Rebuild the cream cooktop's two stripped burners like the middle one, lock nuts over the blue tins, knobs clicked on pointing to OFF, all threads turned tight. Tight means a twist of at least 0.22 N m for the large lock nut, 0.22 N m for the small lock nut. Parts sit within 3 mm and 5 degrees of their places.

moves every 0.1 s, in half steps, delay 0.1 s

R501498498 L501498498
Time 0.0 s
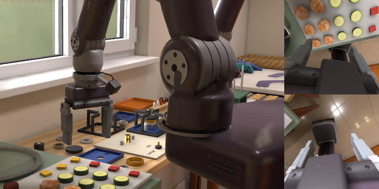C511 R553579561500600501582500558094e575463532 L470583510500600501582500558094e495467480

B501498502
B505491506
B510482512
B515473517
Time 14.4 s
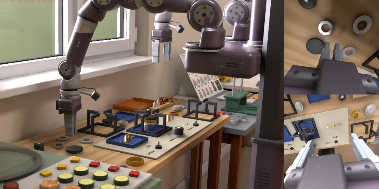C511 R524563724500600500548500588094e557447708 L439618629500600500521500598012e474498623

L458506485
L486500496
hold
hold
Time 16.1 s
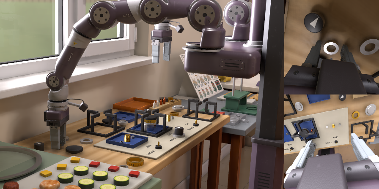C511 R524563724500600501548500588094e557447707 L432627626500600500517500598051e472513620

hold
hold
L502498499500500500460
L502498499500500500460
L502498499500500500461
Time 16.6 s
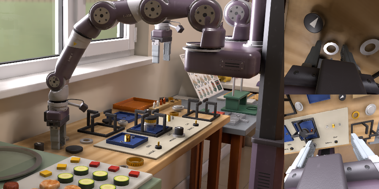C511 R524563724500600500548500588094e557447708 L432627626500600500517500598039e472513620

hold
L507492502500496500500
L521476507500490500500
L541464512500484500500
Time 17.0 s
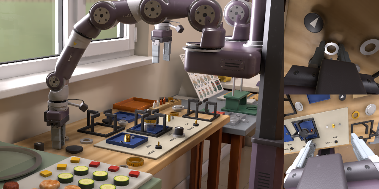C511 R524563724500600501548500588094e557447708 L432627626500600500516500599034e472512620

L561462516500476500500
L574468519500470500500
L579474522500466500500
L579480522499466498500
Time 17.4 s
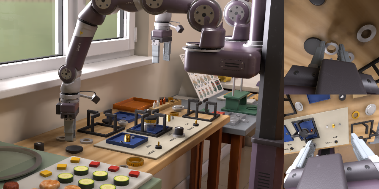C511 R524563724500600501548500588094e557447707 L443620630499600500499500600034e474500623

L576482520499466498500
L577486522499466498500
L579488522500466500500
L578490520500466500500
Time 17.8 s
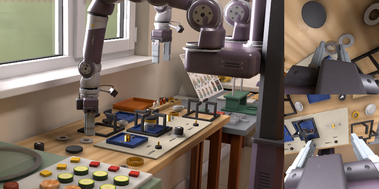C511 R524563724500600501548500588094e557447708 L460616634500600500474500597034e478492629

L577494522502466499500
L577498522500466500500
L576500520500466500500
Re500500500 L574504519499468498500e518504543
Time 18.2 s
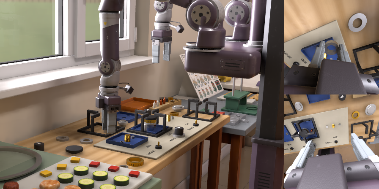C511 R524563724500600501548500588094e557447708 L476615639499600500450500587034e483489636

L567504517499470498500
L551504513500478500500
L527502507500488500500
hold
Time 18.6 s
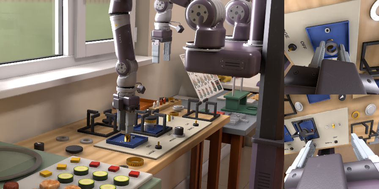C511 R524563724500600500548500588094e557447708 L490617643500600499433500574034e487490645

hold
hold
hold
L503502497
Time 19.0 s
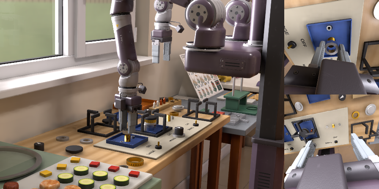C511 R524563724500600500548500588094e557447708 L491617643500600499431500573034e487490646

L503508497
L501516498
L499524498
L502524499
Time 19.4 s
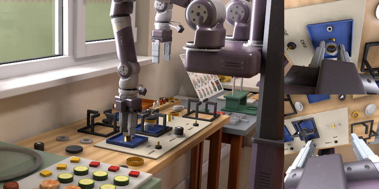C511 R524563724500600500548500588094e557447708 L491619643500600499432501573034e487492646

L502518499
L502510499
hold
hold
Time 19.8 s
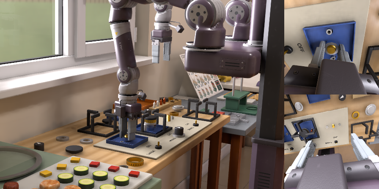C511 R524563724500600500548500588094e557447708 L491623643500600500432500573034e486496646

L502500499500516500500
L502500499502536499500
L502500499502566499500
L502500499502590499500
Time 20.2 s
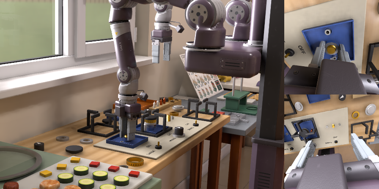C511 R524563724500600500548500588094e557447708 L491623643500600500441500581034e486496646

L502500499502602499500
L502500499502604499500
L502498499502604499500
L501498498501604498500
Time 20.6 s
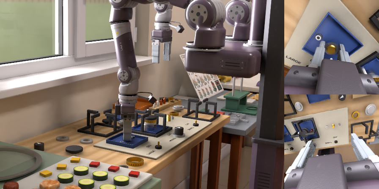C511 R524563724500600500548500588094e557447708 L491623643499600499508501600034e486497646

L501498498501604498500
L501498498501602498500
L501498498501602498500
L501498498501602498500
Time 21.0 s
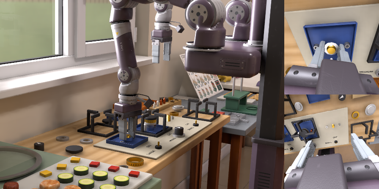C511 R524563724500600500548500588094e557447708 L491623643499600499576501565034e487497646

L501498498501604498500
L501498498501604498500
L501498496501604498500
L501498496501602498500
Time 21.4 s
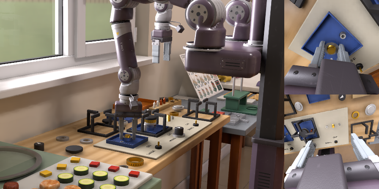C511 R524563724500600500548500588094e557447708 L491623643499600500600501494034e487497646

Re500500500 L499498496499602498500e492500502
L499498496499604498500
L499498496499604498500
L499498496500602500500
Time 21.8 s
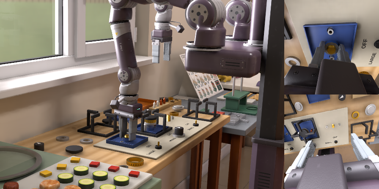C511 R524563724500600500548500588094e557447707 L491623643500600501567501426034e486497646

L499498498500602500500
L499498498500598500500
L499496498500576500500
L499496498500550500500
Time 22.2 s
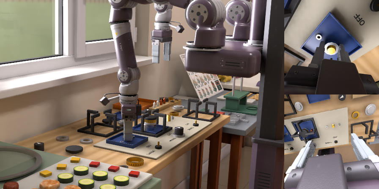C511 R524563724500600500548500588094e557447708 L491624643500600500498500400034e486497646

L499496498500524500500
hold
hold
L498496499500500500512
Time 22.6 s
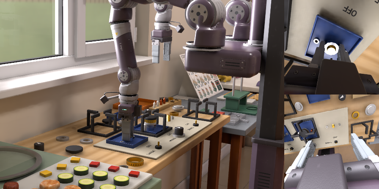C511 R524563724500600500548500588094e557447707 L491624643500600500475500403034e486497646

hold
L499496498
hold
L502498499500496500500
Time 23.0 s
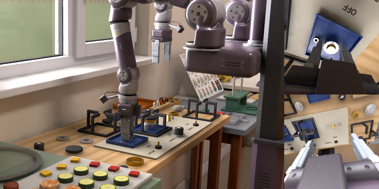C511 R524563724500600500548500588094e557447707 L491623643500600500475500403046e486496645

L502498499500484500500
L502498499500466500500
L502498499498434501500
L502498499498408501500
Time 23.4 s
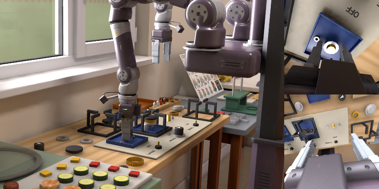C511 R524563724500600500548500588094e557447707 L491623643500600500488500401046e486496645

L502498499500396500500
L502498499501394502500
L502498499499392502500
L502498499498392501500
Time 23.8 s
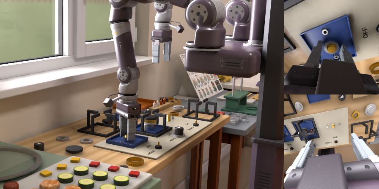C511 R524563724500600500548500588094e557447707 L491623643500600500558500418046e486496645

L502500499500394500500
L501500498500394500500
L501498498500392500500
Re500500500 L502498499500392500500e493500504
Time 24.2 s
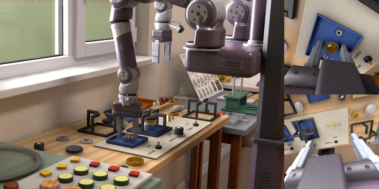C511 R524563724500600500548500588094e557447707 L491623643500600500599500485046e487496645

L500498500500392500500
L502498499500394500500
L502498499498394501500
L502500499498392501500
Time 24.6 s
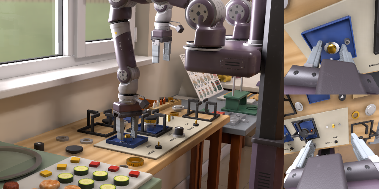C511 R524563724500600500548500588094e557447707 L491623643500600500580500561046e486496646

L502500499500392500500
L501498498501394502500
L501498498501394502500
L502498499500392500500
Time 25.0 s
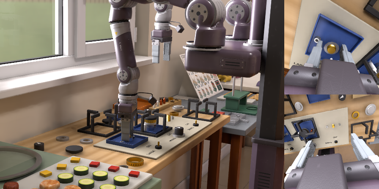C511 R524563724500600500548500588094e557447707 L491623643500600500512500599046e486496646

L502498499500392500500
L502498499498392501500
L500498500498394501500
L500498500501394502500
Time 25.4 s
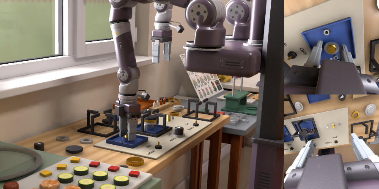C511 R524563724500600500548500588094e557447707 L491623643500600500436500577046e486496646

L502498499501392502500
L502500499500392500500
L502500499500394500500
L501498498500398500500
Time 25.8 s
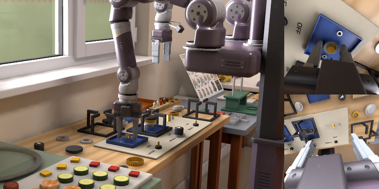C511 R524563724500600500548500588094e557447707 L491623643500600500400500508046e486496645

L502498499498422501500
L502498499498450501500
L502498499501476502500
hold
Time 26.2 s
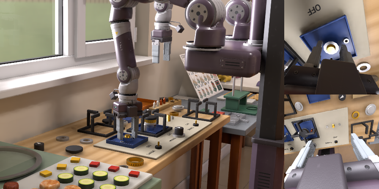C511 R524563724500600500548500588094e557447707 L491623643500600499412500452046e487496645

L502498499500500500500
hold
hold
L502500499500500500460
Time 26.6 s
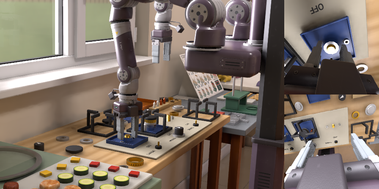C511 R524563724500600500548500588094e557447707 L491623643500600500414500449046e487496645

L502500499500500500460
L499498498500500500465
hold
L499498498500502500500
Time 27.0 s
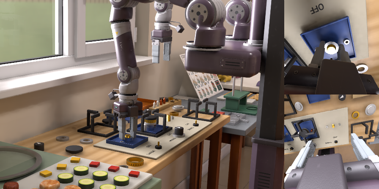C511 R524563724500600500548500588094e557447707 L491623643500600500414500449034e487496645

L499498498500516500500
L499498498500534500500
L499498498500566500500
L499498498502594499500
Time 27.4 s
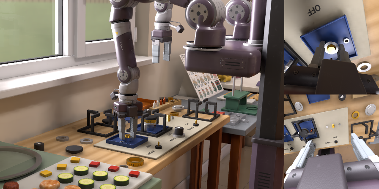C511 R524563724500600500548500588094e557447707 L491623643500600500409500460034e487496645

L499498498502606499500
L499498498502606499500
L499498498502608499500
L499498498501608498500
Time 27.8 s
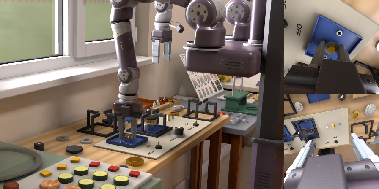C511 R524563724500600500548500588094e557447707 L491623643500600500405500531034e487496645

L499498498501608498500
L499498498500608500500
L499498498500608500500
L499498498500608500500
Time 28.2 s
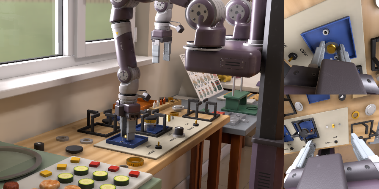C511 R524563724500600500548500588094e557447707 L491623643500600500457500590034e487496645

Re502500499 L501498498500606500500e491500505
L501498498501606498500
L501498498499608498500
L501498498500608500500
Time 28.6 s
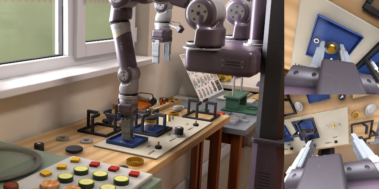C511 R524563724500600500548500588094e558447707 L491623643500600500535500594034e486496646

L499498498502608499500
L499498498502606499500
L499498498502606499500
L499498498501608498500
